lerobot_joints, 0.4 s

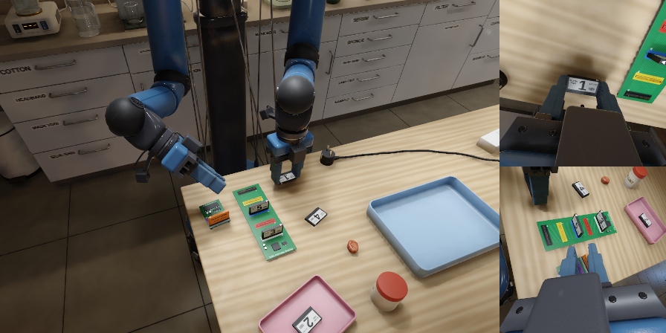R joints 27 2 113 50 -97 -99, 500 -242 953, 48 61 -63, 87 -22 45, 18. L joints -34 23 87 0 -110 35, 483 -62 891, 0 -1 -100, 1 -100 1, 47. Torso joints 694. Camera 942 -363 1445, -65 29 -70, 41 91 0
{"right_j1.pos": 27.3, "right_j2.pos": 1.6, "right_j3.pos": 113.0, "right_j4.pos": 49.9, "right_j5.pos": -97.3, "right_j6.pos": -99.2, "right_grip.pos": 20, "left_j1.pos": -34.4, "left_j2.pos": 23.3, "left_j3.pos": 86.9, "left_j4.pos": 0.4, "left_j5.pos": -110.0, "left_j6.pos": 35.2, "left_grip.pos": 50, "t1.pos": 693.5}

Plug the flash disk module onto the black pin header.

{"right_j1.pos": 27.6, "right_j2.pos": 3.2, "right_j3.pos": 112.3, "right_j4.pos": 53.5, "right_j5.pos": -99.3, "right_j6.pos": -103.2, "right_grip.pos": 20, "left_j1.pos": -32.7, "left_j2.pos": 24.3, "left_j3.pos": 89.5, "left_j4.pos": 5.1, "left_j5.pos": -111.0, "left_j6.pos": 20.1, "left_grip.pos": 38, "t1.pos": 693.5}
